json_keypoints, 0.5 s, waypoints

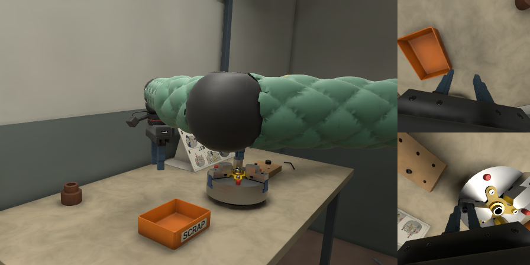R 758 15 127, 0 0 -100, -78 63 0, 16. L 850 350 152, 0 0 -100, 87 -50 0, 46. Base. Camera 208 1048 451, 57 -80 -21, -81 -59 5
{"right": {"points": [758.2, 15.5, 246.9, 771.8, 3.5, 126.9, 743.6, 26.6, 127.0]}, "left": {"points": [850.5, 350.3, 271.6, 878.7, 333.7, 151.6, 821.7, 366.5, 151.7]}, "base": [0.0, 0.0, 0.000]}

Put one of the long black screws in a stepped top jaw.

{"right": {"points": [763.7, 13.3, 247.7, 779.7, 19.9, 127.6, 746.4, 5.3, 127.9]}, "left": {"points": [850.2, 350.3, 271.8, 878.4, 333.8, 151.7, 821.4, 366.7, 151.8]}}
